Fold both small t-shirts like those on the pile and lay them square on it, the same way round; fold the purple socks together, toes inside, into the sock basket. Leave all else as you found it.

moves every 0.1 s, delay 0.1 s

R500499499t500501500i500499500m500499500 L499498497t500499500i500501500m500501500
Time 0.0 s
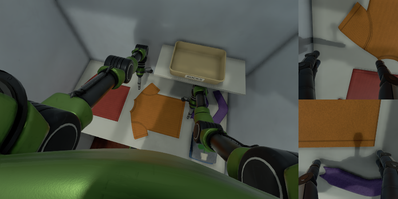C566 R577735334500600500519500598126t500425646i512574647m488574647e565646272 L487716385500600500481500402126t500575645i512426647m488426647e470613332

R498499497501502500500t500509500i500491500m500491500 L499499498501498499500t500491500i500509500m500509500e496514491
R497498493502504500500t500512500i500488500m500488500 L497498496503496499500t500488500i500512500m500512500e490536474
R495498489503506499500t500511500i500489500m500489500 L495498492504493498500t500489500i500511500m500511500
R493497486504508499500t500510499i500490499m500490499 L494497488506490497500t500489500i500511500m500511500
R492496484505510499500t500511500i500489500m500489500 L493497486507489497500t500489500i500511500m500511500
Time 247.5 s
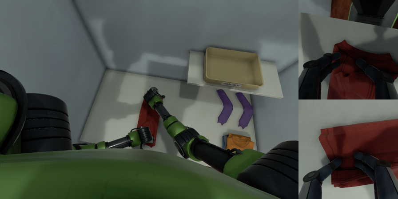C566 R509737351500600500478500402030t500476645i512522646m488522646e544649264 L500735275537593498407537505036t500527646i512474647m488474647e420648247

hold
hold
R500492498 L501486499501501500500t500501500i500501500m500501500
R500484496t500499500i500501500m500501500 L501473499501503501500t500500501
R500477493i500502500m500502500 L499469500503510503500t500499500
R502475489501501500500t500498501i500503500m500502500 L496474501505517506500
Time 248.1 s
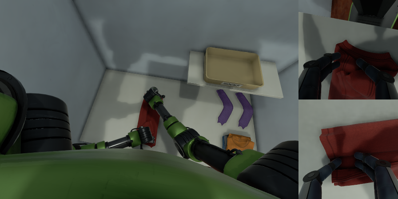C566 R509734350500600500478500402030t500475645i512522647m488523647e545650261 L500730275537593498407537506036t500528646i512475647m488475647e418648247

R506475482m500502500 L490481503507523509500
R510476475501501499500 L485484505508527511500
R515477467 L480486508509530512500
R518479460502501500500 L475488509510532513500
R520483455 L474491509510533513500
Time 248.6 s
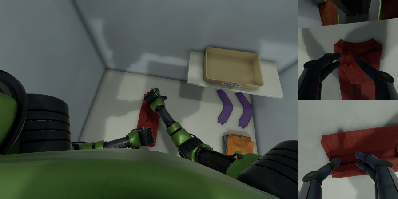C566 R512724342500600501477501403035t500473646i512525647m488525647e552653249 L495722277523597497412523541035t500526646i512475647m488475647e416647248

R519487452502501500500 L474493508511534513500
R514492452501501501500 L477496506510535511500
R510496453500502502500 L481497504508536508500
R506499454499502503500 L484500502505536505500
R505500455499502503500 L487501501503536502500
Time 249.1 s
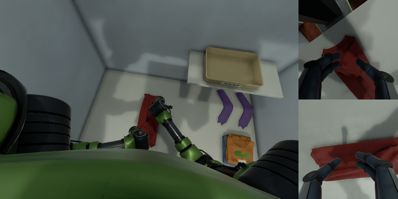C566 R518720324499600503475503403035t500473646i512525647m488525647e562654232 L485720281508600502440503580035t500526646i512475647m488475647e407643251

R503500456499502503500 L488502500502536500500
R503500457499502504500 L490503499501534499500
R501500459499502504500 L492504498501532499500
R500500461 L494505498500529499500
R499500466499501503500 L496505497500526499500
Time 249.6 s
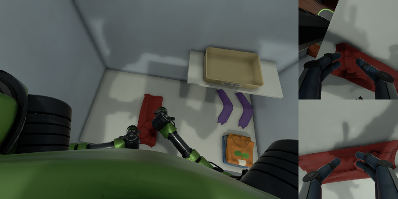C566 R519720306494600503473501404035t500473646i512525647m488525647e572651221 L480721281508600500484501599035t500526646i512475647m488475647e398637249

R499500471499501503500 L496505498500522499500
R500500480499501502500 L498504498501515499500
hold
hold
L500500500500501500500
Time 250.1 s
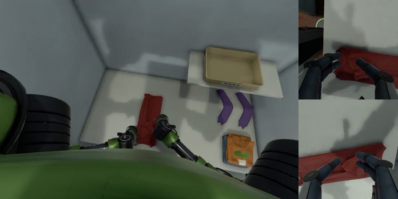C566 R518720297492600502471500404035t500473646i512525647m488525647e577650218 L479723280509600499508501600035t500526646i512475647m488475647e395635247

hold
hold
hold
R499500500 L499500499
R496500500 L497500500 B500497500
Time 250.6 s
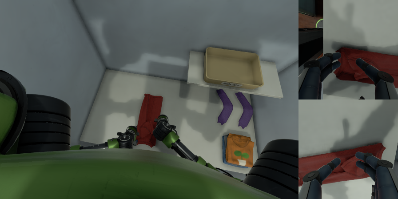C566 R518720297492600502471499404035t500473646i512525647m488525647e577650218 L479723280509600498508501600035t500526646i512475647m488475647e395635246

R493500501 L493500501 B500493500
R490500501 L490500502 B500490500
R489500502 L488500502 B500488500
R486500502 L486499502 B500486500
R483499503 L484499502 B500486500
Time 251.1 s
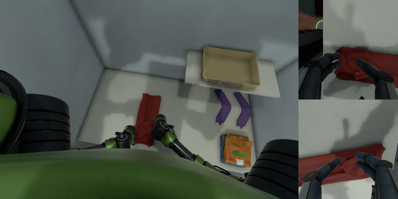C566 R514720298492600502471499404035t500473646i512525647m488525647e576651221 L475723281509600498509501600035t500526646i512475647m488475647e394633241

R483499503 L483499503 B500486500
R484500503 L484500503 B500488500
R486500502 L487500502 B500490500
R490500501 L490500501 B500493500
L493500501
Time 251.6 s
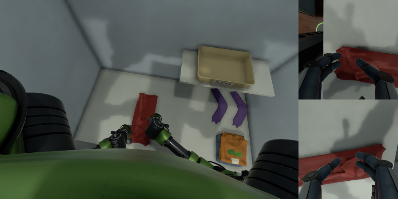C566 R508720299492600502471499404035t500473646i512525647m488525647e572652226 L469723282509600498508501600035t500526646i512475647m488475647e394630229

hold
hold
hold
hold
hold
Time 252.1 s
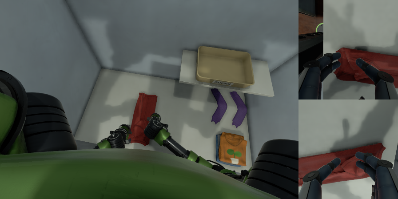C566 R508720299492600502471499404035t500473646i512525647m488525647e572652226 L468723282509600498509501600035t500526646i512475647m488475647e396629226

R501500498
R498500493 L502501499
R495501486501499499500 L502503498501500501500
R491502479501498499500 L503506498
R490504474501498498500 L503507498502500501500
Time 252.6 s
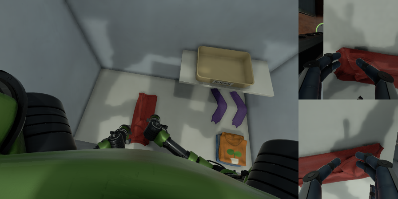C566 R506720296492600502472500404035t500473646i512525647m488525647e574652226 L468724282508600499509500600035t500526646i512475647m488475647e394630230

R489506470501497498500 L504508498502500501500
R489508468501497498500 L504508497502500502500
R489510468501497498500 L503509497502500502500
R490512470501498498500 L503509497502500502500
R491515472 L502509497
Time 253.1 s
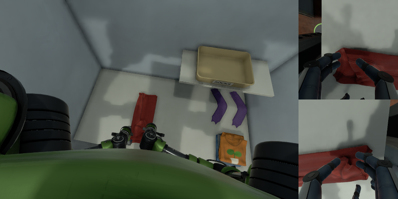C566 R501724284495600504476503403035t500473646i512525647m488525647e577652229 L469728281506600502508498600035t500526646i512475647m488475647e391632243

R492517475 L502508498
R493517479 L501507498
R495516483 L501507498
R497512489
hold
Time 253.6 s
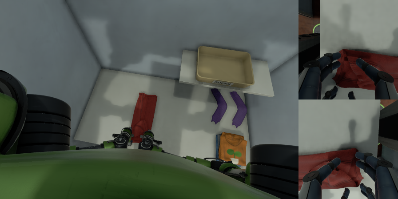C566 R499730276496600505476504403035t500473646i512525647m488525647e576652232 L470731280506600502509497600035t500526646i512475647m488475647e392633247

hold
R500500499
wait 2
R500506500 L500507501
R500513501499500501500 L501513502
R500516501 L501516502
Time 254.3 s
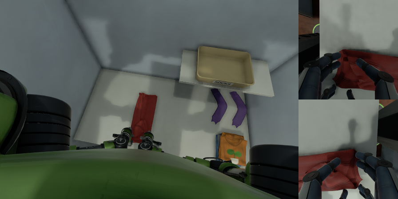C566 R498732275496600504476503403035t500473646i512525647m488525647e576652233 L470732280505600502509497600035t500526646i512475647m488475647e393633246

R500514500 L501513501
R500510500 L501509500
R500507500 L500507499499500500500
hold
hold
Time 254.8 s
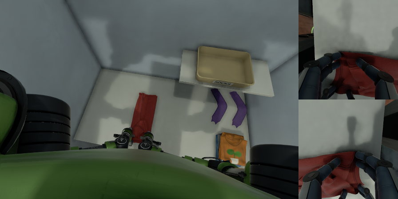C566 R498737275495600503476502403035t500473646i512525647m488525647e574652233 L470737281506600502509498600035t500526646i512475647m488475647e395635245

hold
hold
R501501500t500506500i500495500m500495500 L500501501t500495500i500505500m500505500
R501501501
R501501502i500495500m500495500 L501501502t500495500i500505500m500505500
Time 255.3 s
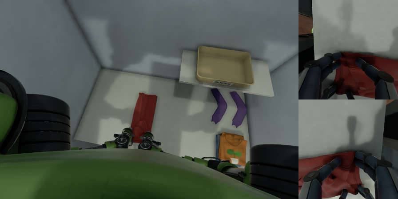C566 R498737276495600504476502403028t500477646i512522647m488522647e574652233 L470737281506600502508498600029t500524646i512478647m488478647e395635244

R501501502t500506500i500495500m500495500 L501501502t500495500i500505500m500505500
R501501503t500506500i500495500m500495500 L501501503t500495500i500505500m500505500
R502501504i500495500m500495500 L501501504t500495500i500505500m500505500
R502501504t500506500i500495500m500495500 L501501504t500495500i500505500m500505500
R502501504t500506500i500495500m500495500 L501501504t500495500i500505500m500505500
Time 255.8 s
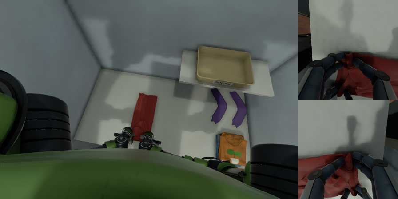C566 R498737277495600504476502403015t500484646i512516647m488516647e574652233 L470737283506600502508498600017t500518645i512484647m488484647e397635240

R502501503t500505500i500494500m500495500 L501501504t500495500i500506500m500505500
R501501503t500506500i500494500m500494500 Lt500495500i500506500m500505500
R501501502t500506500i500494500m500494500 L500501502t500495500i500506500m500505500
R501502502t500506500i500493500m500494500 L501501502t500495500i500507499m500506500
Rt500502499i500493499m500494499 Lt500495500i500507499m500506500
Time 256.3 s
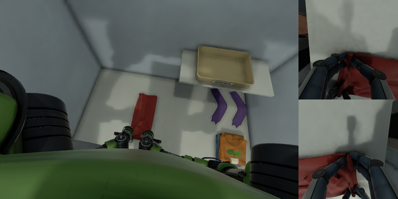C566 R498736278495600504476502403004t500490646i512511648m488510648e574652232 L470737284506600502508498600006t500512646i512489648m488490647e399636236

R501502500t500501499i500492499m500493499 Lt500497500i500507499m500506500
Ri500496498m500493499 Lt500500499i500507499m500507499
Rm500493499 Li500508499m500508499
Rt500507497i500492497m500494497 Li500508499
Rt500518491i500484493m500487493 Lt500487495i500510495m500510495
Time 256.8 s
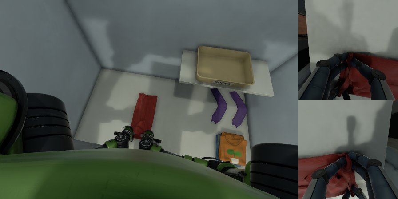C566 R498736279495600504476502403002t500488646i512509647m488505648e574652233 L471737284506600501509498600001t500513646i512494648m488496648e400636236

Rt500527484i500476488m500479488 Lt500477489i500517490m500517490
Rt500529482i500475486m500477486 Lt500469483i500523486m500522486
Ri500477487m500478487 Lt500471483
Rt500526484 Li500522487
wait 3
R501496500499500500500 L500496500
